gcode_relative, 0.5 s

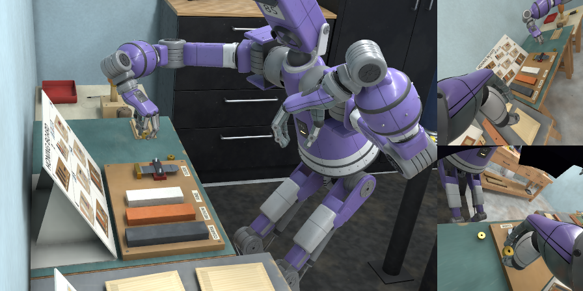R 493 -195 104, 0 0 -100, -47 88 0, 17, tips 14 30 125, 24 62 126, 6 62 125, -10 42 56. L 421 382 341, 0 0 -100, -65 76 0, 30, tips 15 -24 124, 21 -69 126, 4 -69 125, -12 -70 122. Base. Camera 1142 1139 834, -51 -73 -45, -85 53 9

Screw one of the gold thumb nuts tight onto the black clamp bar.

T1 G91 G1 X-3.4 Y59.4 Z-26.8 A0.2 B0.0 C14.7 S2.3
T2 G91 G1 X0.0 Y0.0 Z0.0 A0.0 B0.0 C0.0 S30.2
